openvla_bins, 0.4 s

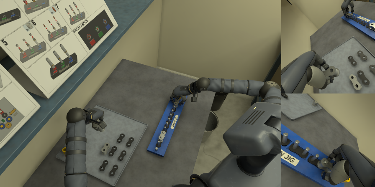R 214 53 1338, -6 65 76, -91 -34 22, 17, tips 15 24 124, 15 69 125, 7 43 71, -10 41 64, -21 39 58. L -196 155 1068, -1 68 73, -36 68 -64, 2, tips 14 -32 124, 16 -53 126, 6 -45 63, -10 -43 56, -22 -42 51. Base. Camera 1056, 1 -68 -74

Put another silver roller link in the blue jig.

118 92 88 124 141 136 46 128 128 128 128 128 128 128 128 128 128 128 129 128 128 129 183 119 137 130 161 166 0 129 128 127 128 128 128 128 128 128 128 128 128 128 128 128 128 128 128
